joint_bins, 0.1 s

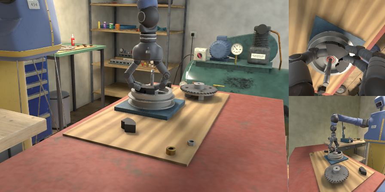R joints 108 40 -120 101 -70 10 -44, 785 -275 94, 0 0 -100, -97 -23 0, 43, tips 0 -36 159, 15 32 159, -15 28 159. Torso joints 716. Camera 1045 -1259 374, -25 92 -29, 96 27 3

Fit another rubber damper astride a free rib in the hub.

128 128 128 128 128 128 128 47 128 128 128 128 128 128 128 128 128 128
